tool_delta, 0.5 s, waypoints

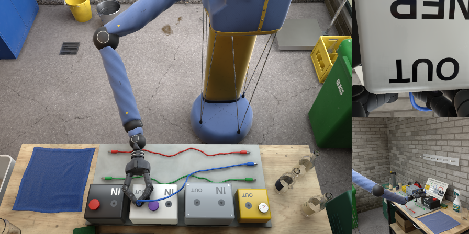R -182 1140 316, 8 2 -100, 99 -7 7, 7, tips 0 -14 175, 15 16 178, -15 14 178. Base. Camera 1283, -2 85 53, 100 2 0

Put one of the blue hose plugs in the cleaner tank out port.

R497502502500505499519t500489502i500506501m500509501 B500500500
